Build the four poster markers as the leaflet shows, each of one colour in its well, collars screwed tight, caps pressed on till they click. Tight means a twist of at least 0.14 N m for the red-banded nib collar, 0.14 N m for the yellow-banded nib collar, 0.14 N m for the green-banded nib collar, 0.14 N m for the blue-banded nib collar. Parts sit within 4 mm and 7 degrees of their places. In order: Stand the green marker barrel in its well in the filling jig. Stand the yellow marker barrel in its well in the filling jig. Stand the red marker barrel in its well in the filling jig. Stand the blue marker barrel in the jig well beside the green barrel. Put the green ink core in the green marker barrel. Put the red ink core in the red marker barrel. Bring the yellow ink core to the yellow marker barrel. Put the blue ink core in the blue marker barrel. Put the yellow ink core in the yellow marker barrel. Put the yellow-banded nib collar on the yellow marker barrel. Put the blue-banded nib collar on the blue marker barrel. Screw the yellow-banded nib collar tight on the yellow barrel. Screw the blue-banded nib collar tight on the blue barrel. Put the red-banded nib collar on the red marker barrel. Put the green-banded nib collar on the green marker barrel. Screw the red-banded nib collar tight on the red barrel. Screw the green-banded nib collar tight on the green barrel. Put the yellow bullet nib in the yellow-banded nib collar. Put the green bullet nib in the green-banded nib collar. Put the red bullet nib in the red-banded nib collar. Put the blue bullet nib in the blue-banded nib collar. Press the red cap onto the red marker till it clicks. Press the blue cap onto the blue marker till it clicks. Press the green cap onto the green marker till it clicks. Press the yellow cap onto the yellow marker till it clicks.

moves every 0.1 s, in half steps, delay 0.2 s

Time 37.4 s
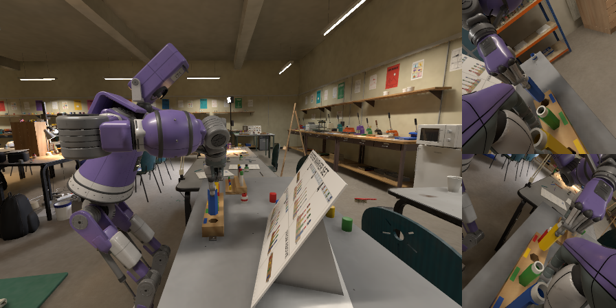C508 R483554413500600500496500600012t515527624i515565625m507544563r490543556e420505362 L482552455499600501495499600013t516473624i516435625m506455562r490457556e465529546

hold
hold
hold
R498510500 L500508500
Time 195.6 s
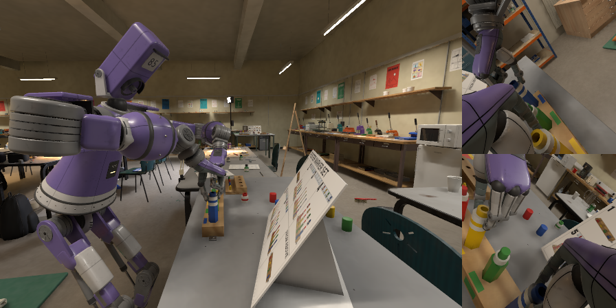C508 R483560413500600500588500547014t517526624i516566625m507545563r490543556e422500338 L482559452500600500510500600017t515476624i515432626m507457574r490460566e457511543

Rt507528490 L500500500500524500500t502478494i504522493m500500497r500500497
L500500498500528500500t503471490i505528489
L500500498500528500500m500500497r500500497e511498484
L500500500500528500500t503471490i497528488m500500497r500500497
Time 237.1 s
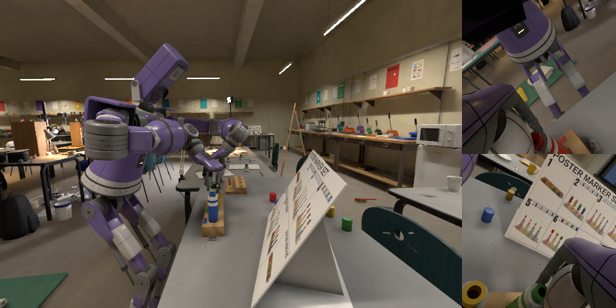C508 R482559433500600500589500453016t515525624i515566626m507545563r490543556e421509379 L481559473500600500600500494016t516475624i515433625m506455562r490457555e480505534

R498500498500400500500t500498500i500502500 L500498500500402500500t500502500i500498500
R498500498502398500500t500496500i500505500m500500501 L500496502498402500500t500504500i500496500
R500500500502404500500i499506499m500499505r500498505 L502498500498406500500t500504500i500495500m500501505r500501504e490492589
R502498500502410498500t500498500m500500506r500499505 L502500500498412500500t500502500m500501507r500502506
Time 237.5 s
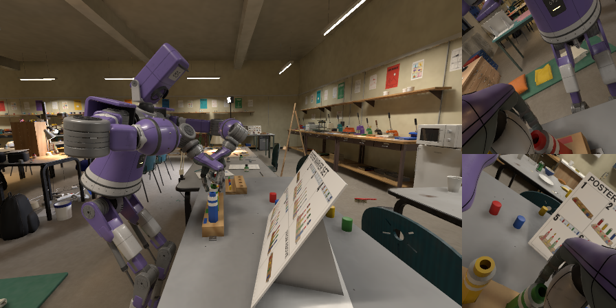C508 R482559433498600499600502500019t515523624i516569626m507545563r490543556e410506374 L481559473501600501592499540019t516477624i515431626m506456563r490458556e481506547

R502498498504416499500i499501500m500500506r500499505 L500500500498418500500m500501507r500502506
R502498498504420499500m499500506r500499505e515494504 L500498500498420500500t499500500m500500506r500501505e488464551
R502498500502420500500r500499505 L500498500498420500500r500500504e490444536
R502500500500420498500m500499503r500499504 L500500500498424500500
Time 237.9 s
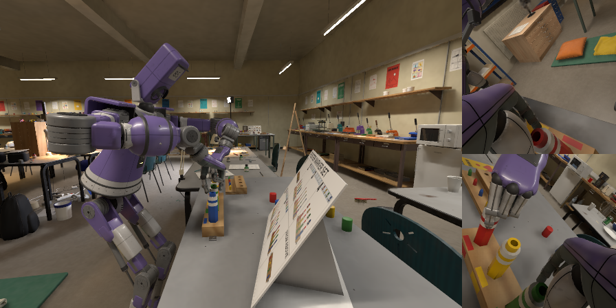C508 R482559432499600499578502563025t515520624i515575625m507544569r490542561e405504373 L481559473501600501548499588023t516480624i515426626m506457570r490460562e479503563

R500502500502422500500 L498502500498428500500e493482519
R500500500502424500500m500500501 L496500501498428500500e495528517
R500500502500420500500 L498500500500420500500e499568504
R500500502498406500500 L502500500500406500500e503574481
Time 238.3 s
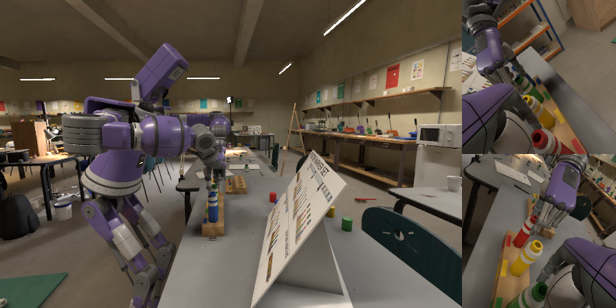C508 R482559432500600500530500596024t515520624i515574626m506543574r490540566e413505375 L481559473500600501492499600024t515480624i515426626m506457574r490460566e477494569

R502500500498396500500 L504500497500396500500
R502500500500390500500 L502498498500392498500
R500502500498390500500t500505500i500494500e579498558 L500500498500392498500t500496500i500505500e517524408
R500500500498388498500 L500500498500390500500t500495500e513518394
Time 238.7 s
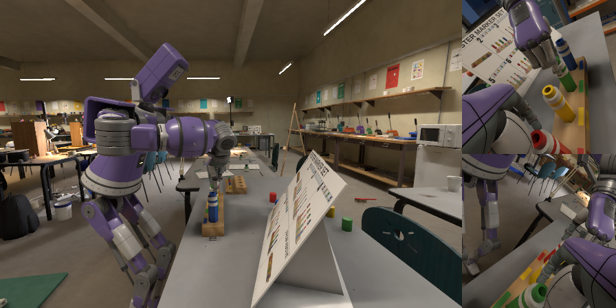C508 R483559433500600501463499593024t515520624i515574626m506543574r490540566e429507383 L481559473499600500432499573024t515480624i515426626m506457574r490460566e477507566

R500500498498406500500t500505500i500493500e555476548 L500500500502406500500t500495500i500506500e509508405
R502500498498450500500t500504500i500493500 L498500500504450497500t500496500i500506500
Rt500499500i500497499 Lt500496500i500506500
R500500500t500505499i501492498r500500499 Lt500498499i500503499
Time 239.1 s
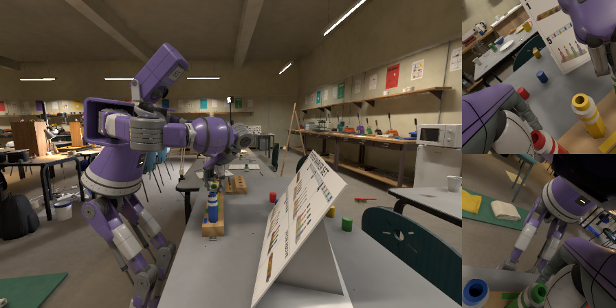C508 R482559433499600502408499540017t515524624i515569626m506543574r490540566e443505394 L481559472500600498400500506017t515476624i515431626m507457574r490460566e480511547

R500500500498518500500t501512497i502486496m500500497r500500497 L500502502502516502500t501492498i501508497m500500499r500500498
R500500500498558500500t501518495i502483495 L502502500500556502500t501486497i501513496m500500497r500500497
R500500500498592500500m500500497r500500497e450500454 L500500500500590500500t501484496i502515496r500500497e495474590
R500500498500608500500t502518495i503483494m500500497r500500497 L500500502500606500500t501483496i502516496m500500497r500500497
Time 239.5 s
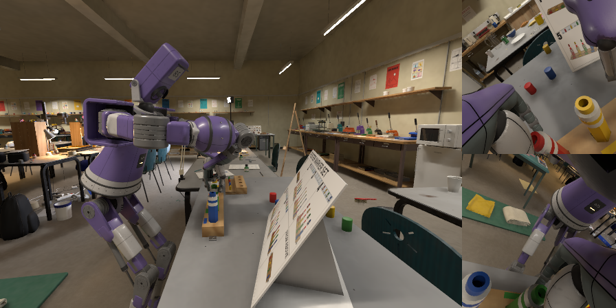C508 R482559433499600501408499539016t515524624i515566626m506544573r490540565e443505394 L481559472500600500400500505015t515475624i515433625m507457574r490460565e480511545

R500500498500608500500m500500497r500500497 L500500502500606500500m500500497r500500497
R500500498500608500500m500500497r500500497 L500500502500606500500m500500497r500500497e484474574
R500500500500602498500 L500502502500600500500m500500497r500500497
R500500498502594498500m500500497r500501497 L502500502498592502500
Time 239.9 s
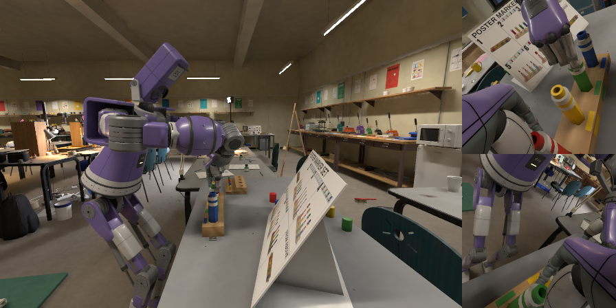C508 R482559432499600499459500591014t514525624i516566625m506544569r490540561e430505384 L481559472500600501429500570013t516474624i515434625m507457570r490460561e478506564

R500500498502590498500 L504500501498586502500t499484496i503516495m500500497r500499498
R500500500500586500500m500500497r500501498 L504500499498582500500
R500500500500584500500e451482484 L502500500498582500500e508508474
R500500500500584498500i501483495m500501498r500501499 L502500500498584502500m500499498r500499499
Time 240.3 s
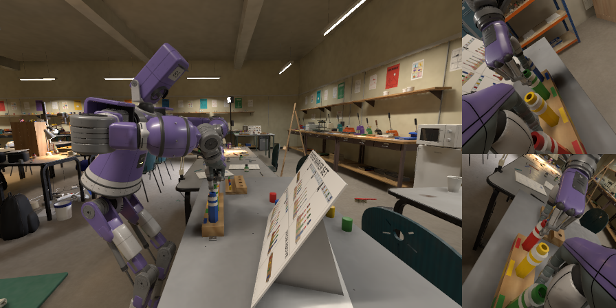C508 R482559432499600499529501596014t514526624i516566625m506544566r490541557e414505375 L481559473500600501491499600013t516474624i515434625m507457566r490459558e476501570

R500500500500584498500 L502500498500582502500
R500500500500584500500 L500502498500582500500e513522441
R498500500500586500500e500524502 L500502498500586500500t499484495m500499499r499499499
R500500500500596498500 L500500498500596500500
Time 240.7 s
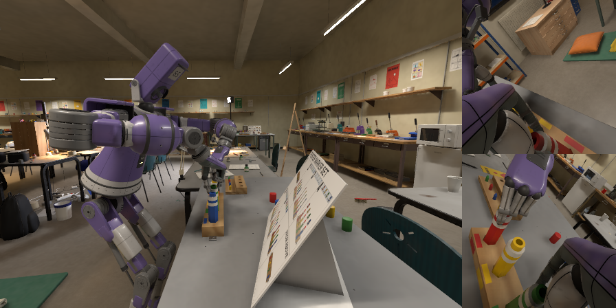C508 R482559433499600499580501561015t514526624i515566625m506545563r490542556e406502373 L481559473500600500549500587014t516474624i516435625m507456563r490458557e478505563

R502500500500602498500 L500502498502600500500e508502403
R502500500500606498500 L500502498502604500500
R500498500500592500500 L500500498502590500500
R500498500498554500500 L500500498502552502500e497492446
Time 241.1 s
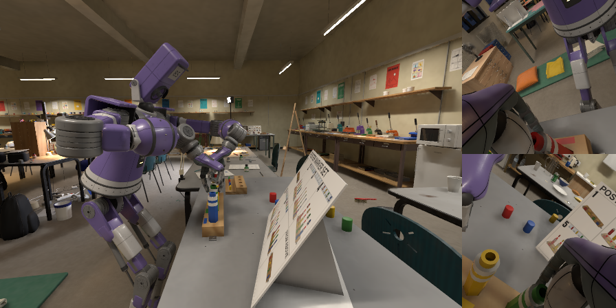C508 R482559432499600500600501495015t515526624i515566625m506545563r490543556e410507374 L481559473501600499594500535014t516474624i516434625m507455563r489457556e481507546

hold
hold
Rt502515497i502485496r500501500 Lt499486497i502513496
R500500500500492500500t501506499i501494499 L500500500500492498500t500494499i501506499
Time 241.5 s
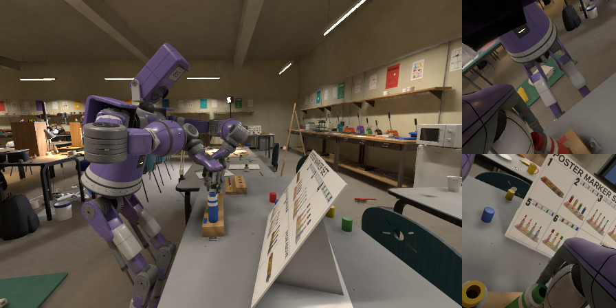C508 R482559432500600500588500453015t515526624i515566625m506545563r490543556e421511379 L481559473500600500600500495014t516474624i516434625m507455562r489457556e480506535

R500500500500454500500t500499500i500501500r500499500 L500500500500456498500t500501500i500499500
R500500500500414500500i500501500r500499500 L502500500500416500500t500501500e503506579
R498498500500400500500t500498500i500501500 L502500502500400500500t501502500i500499500
R498500500502400502500t499498500i500502500 L500500502498402500500t501502500i500499500e493496594
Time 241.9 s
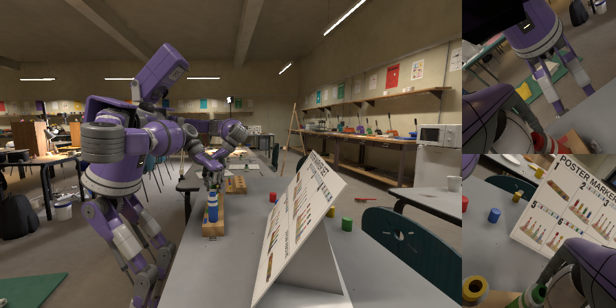C508 R483559432499600500594501467016t515525624i515567626m506545563r490543556e417510377 L481559473501600500600499508016t515475624i516433626m507455562r489457556e480506538

R500500500502402500500t499496500i500504500m500500501 L500500500498404500500t500504500i500496500m500500501
R502498498502410498500t500497500i500505500m500499505r500499505 L500498500498412502500t500504500i500494500m500501505r500502505
R502498498504414499500m500500506r500498506 L500498500498414502500t499502500i499496500m500501506r501503506e486478565
R502498500504416499500m500500506r500499507 L500500500498418500500m500500506r501502507
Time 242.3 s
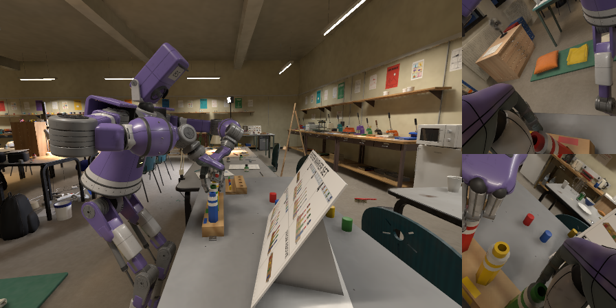C508 R482559433499600499592502539021t515522624i515570626m506545563r490542556e405506373 L481559473501600501569498572020t516478624i516430626m507455563r489457556e479505557

R502500502502416500500m500500506r500499505 L500500500498420498500m499500506r500501505
R500502500500420500500m500500502e547506514 L498500500498424500500m499501505r500500504
R500500500500422500500m500500502r500500502 L498500500498424502500m500500502e495488517
R502498500500422500500m500500502 L498500500500424500500m500500502
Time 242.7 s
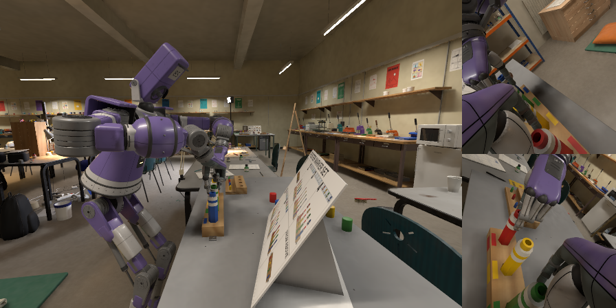C508 R482559432499600500551501586024t515520624i515574626m506544571r490540564e409506374 L481559473501600501513499599024t515480624i515426626m506456570r490460564e477499568

R502500502500416500500 L500500500500416500500
R500504500500406500500 L500502498498408500500
R500502500500400500500m500500501e581502547 L502500498498402498500
R500502500498394500500 L500500498500396500500e519520420
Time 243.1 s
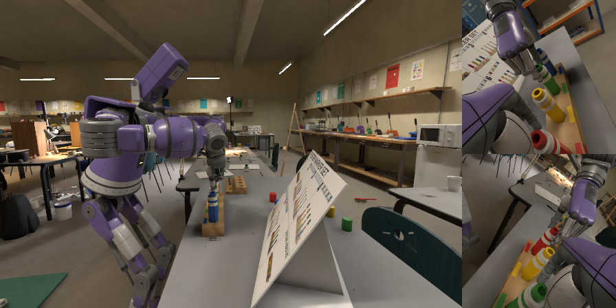C508 R483559432500600500493500600024t515520624i515574626m506544573r490540566e421508379 L481559473500600501456499590024t515480624i515426626m506456574r490460566e477499569

R500500500498394500500e574492557 L500500498502394500500
R500500500498392500500e566480556 L500500500502394500500e511516393
R502500500498418500500e548474543 L498500500502420500500e504506416
R502500500496462501500 L498500500504462499500
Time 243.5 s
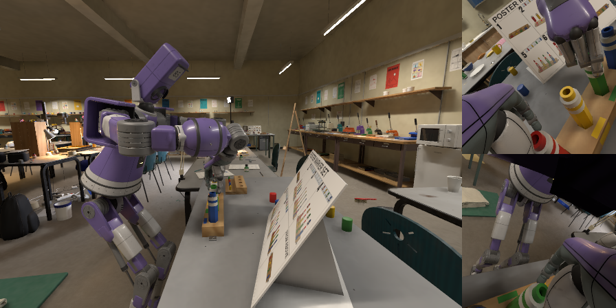C508 R482559433500600501425499566024t515520624i515574626m506544574r490540566e438508390 L481559472499600499406500535024t515480624i515426626m506457574r490460566e480504554

hold
hold
Ri500498500 L500502500500500500500i500502500
Rt500505500i500494500 Lt500495500i500506500
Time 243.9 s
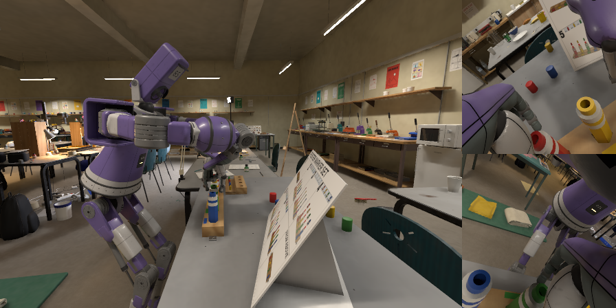C508 R482559433499600500406499534024t515520624i515574626m506544574r490540566e444505395 L481559472500600500400500499024t515480624i515426626m506457574r490460566e481505543

Ri500494500
Ri500493500 Li500506500
R500500498t500504500i500493499 L500500502t500496500i500507500
Rt500499500i500497499 Lt500499500i500503499
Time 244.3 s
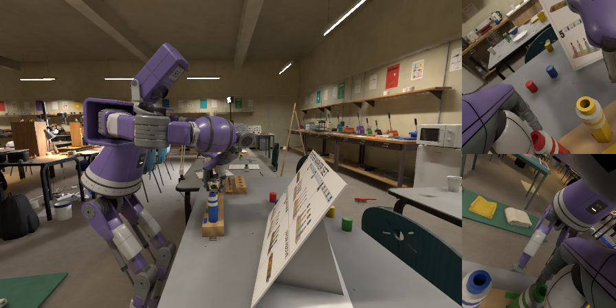C508 R483559433499600500406499534018t515524624i515570626m506544574r490540566e444505395 L481559472500600500400500499018t515476624i515431626m506457574r490460566e481505543

R500500500500508500500t501511498i502488497m500500499r500500499 L500500502500508500500t501488497i502512496m500500499r500500499
R500500500500544500500t502522493i504479493m500500497r500500497 L500500500500542500500t502477493i503522492m500500497r500500497
R500500500500582500500t503531489i505472489e456502457 L500500500500578500500t503470490i505528489e494478574
R500500498500602500500m500500497r500500497 L498500500500596500500t502471490m500500497r500500497
